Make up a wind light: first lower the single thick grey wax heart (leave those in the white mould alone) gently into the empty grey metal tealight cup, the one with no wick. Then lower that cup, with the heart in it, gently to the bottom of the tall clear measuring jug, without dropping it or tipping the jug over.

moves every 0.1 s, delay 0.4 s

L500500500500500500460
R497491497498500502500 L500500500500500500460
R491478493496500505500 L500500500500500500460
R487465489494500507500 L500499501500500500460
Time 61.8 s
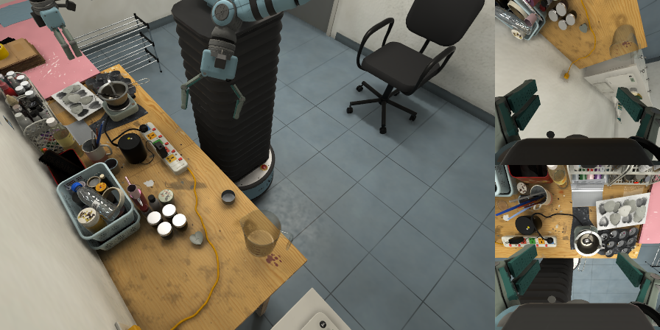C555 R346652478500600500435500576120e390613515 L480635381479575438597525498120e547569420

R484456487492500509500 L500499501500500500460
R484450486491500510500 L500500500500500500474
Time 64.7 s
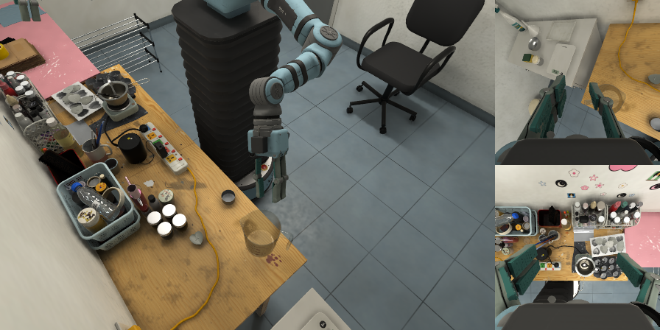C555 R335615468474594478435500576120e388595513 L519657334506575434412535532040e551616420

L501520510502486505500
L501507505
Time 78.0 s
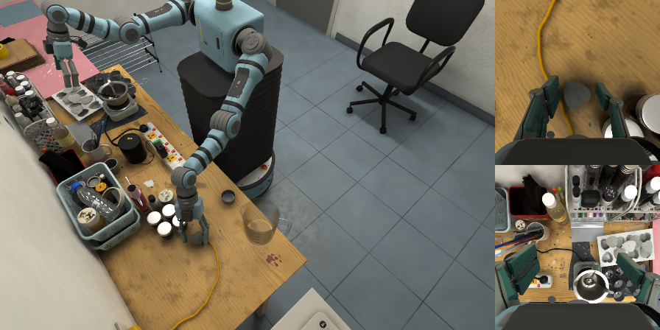C555 R335675468475594478435500576120e388654513 L459740339507587451400508499058e485686419

hold
hold
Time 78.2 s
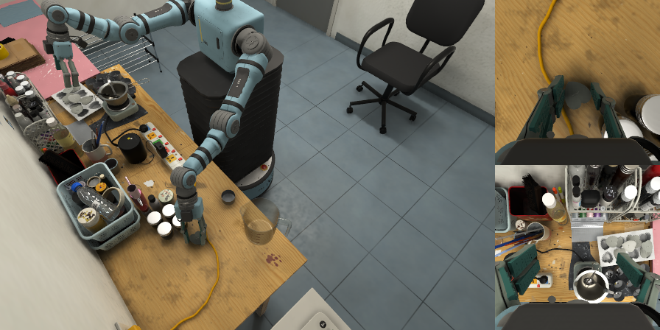C555 R335675468475594478435500576120e388654513 L459740339507587451400508499044e484685419

L502489502500501500500
L504477506
L510469516500503499500
R500499501 L517470527500505499500
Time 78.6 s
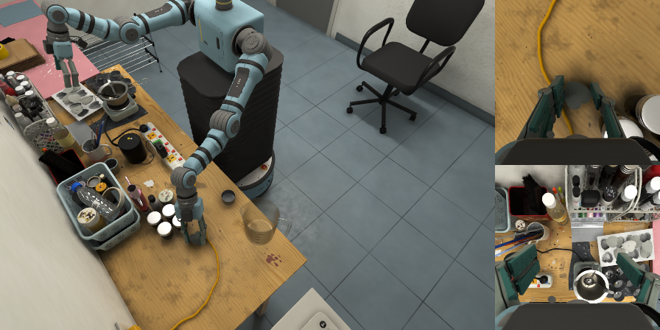C555 R335675468475594478435500576120e388654513 L459740339507587451400508499044e484685419

L523481536501506498500
L526494541502507498500
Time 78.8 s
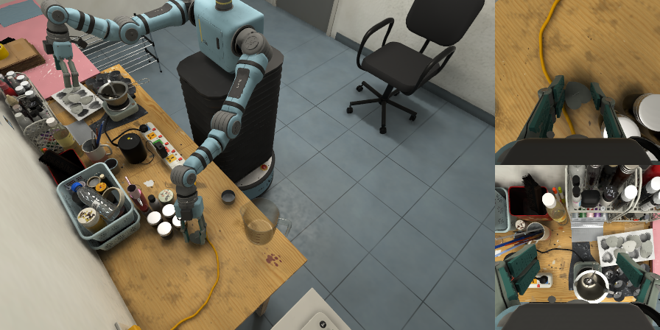C555 R335676468475594479435500576120e388654513 L459737340507587451400508500044e485687420

L527500543502508497500
L528502544502508497500
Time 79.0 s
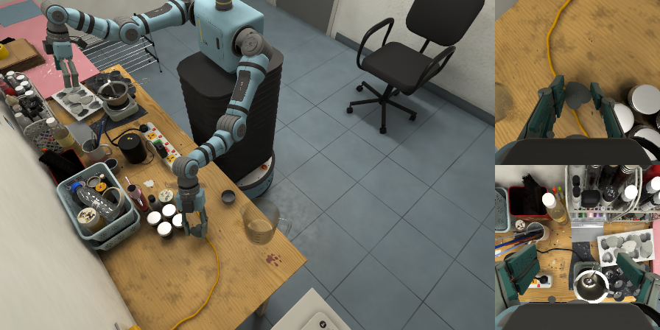C555 R335676468475594479435500576120e388654513 L462730344505586450400508503044e490692421

L528502543503507498500
L527502543503507498500
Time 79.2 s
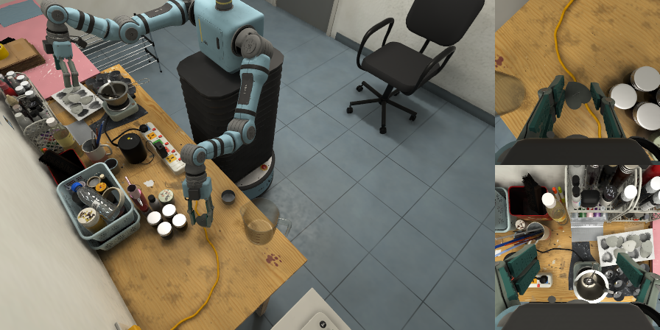C555 R335675468475594479435500576120e388654513 L466726352504586449401509508044e498699423

L522502535503506498500
L516502525502504498500
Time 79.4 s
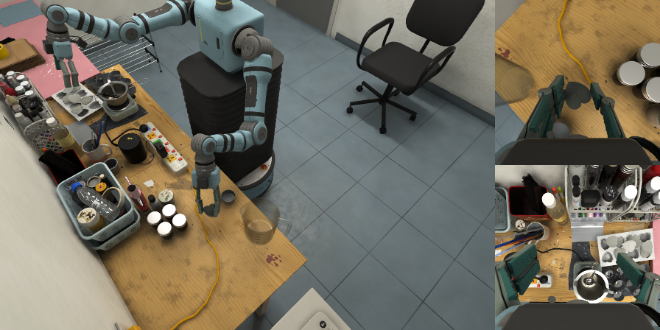C555 R335675468475594479435500576120e388654513 L472726361502585448401510514044e509704426

R500500500 L508501512
hold
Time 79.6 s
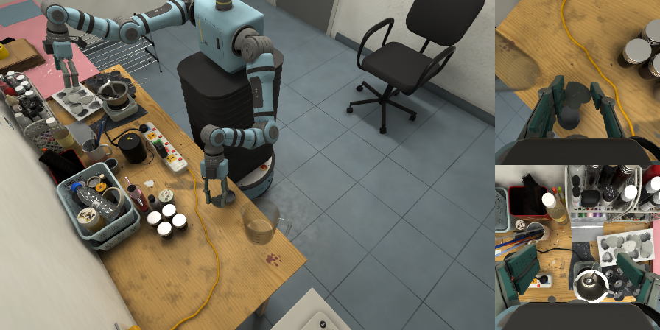C555 R335675468475594479435500576120e388654513 L478726371500585448402511519044e520706428

hold
L501508501501502500500
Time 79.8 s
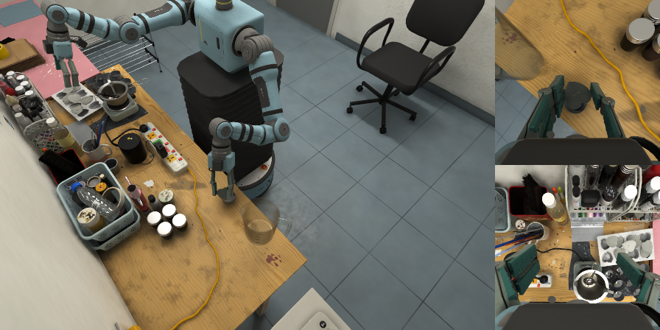C555 R335675468475594478435500576120e388654513 L482726378498586448403512523044e530705429

L502516502500503500500
L502517502
